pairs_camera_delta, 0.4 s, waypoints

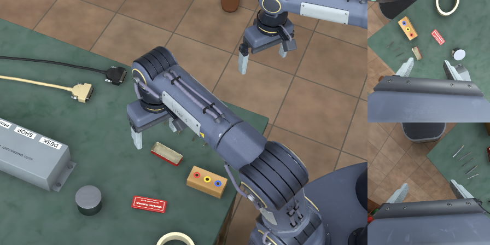R 197 -156 1529, -3 57 82, -88 38 -30, 110. L -61 25 1342, -3 57 82, -85 42 -32, 79. Camera 1340, 4 -57 -82

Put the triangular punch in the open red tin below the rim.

R: position x=+0 y=+0 z=+0 rotation rx=+0.0 ry=-0.1 rz=+0.0 | L: position x=+68 y=-39 z=+119 rotation rx=+0.7 ry=-10.4 rz=-14.2 grip=-5
